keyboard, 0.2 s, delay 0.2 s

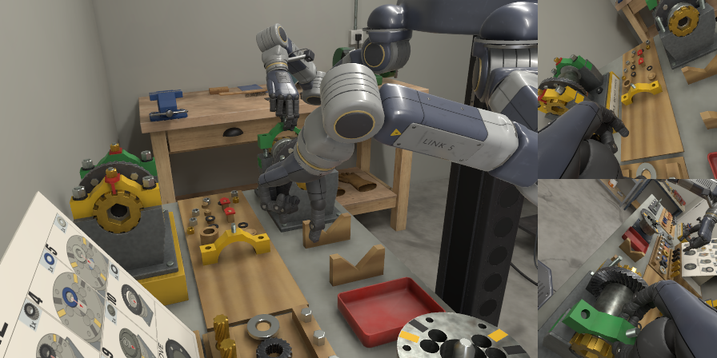R 32 305 1094, -9 100 -1, 29 1 -96, 22, tips 15 28 124, 23 65 126, 6 65 125, -10 43 56, -22 41 51. L 30 316 566, 0 100 0, 60 0 -80, 36, tips 15 -12 124, 15 -82 125, 6 -44 74, -10 -40 66, -21 -39 60. Base. Camera 505, -2 39 92, 100 5 0

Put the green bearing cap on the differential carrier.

R> d1 f11 x15
